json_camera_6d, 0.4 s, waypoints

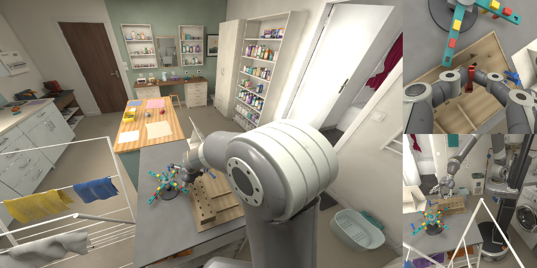R -80 253 775, -18 53 83, 25 -79 56, 1, tips 0 -13 175, 30 99 175, 0 12 177, -30 95 176. Base. Camera 1738, 0 -81 -58
{"arm": {"position": [-0.080, 0.253, 0.775], "rotation": [-0.952, -0.304, -0.011, 0.246, -0.790, 0.561], "gripper": 0.001, "thumb": [0.000, -0.013, 0.175], "index": [0.030, 0.099, 0.175], "middle": [0.000, 0.012, 0.177], "ring": [-0.030, 0.095, 0.176]}, "base": [0.000, 0.000, 0.000]}

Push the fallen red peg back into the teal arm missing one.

{"arm": {"position": [-0.051, 0.248, 0.803], "rotation": [-0.959, 0.270, -0.087, -0.268, -0.762, 0.590], "gripper": 0.000, "thumb": [0.000, 0.003, 0.168], "index": [0.030, 0.099, 0.175], "middle": [0.000, -0.012, 0.165], "ring": [-0.030, 0.095, 0.176]}, "base": [0.000, 0.000, 0.000]}
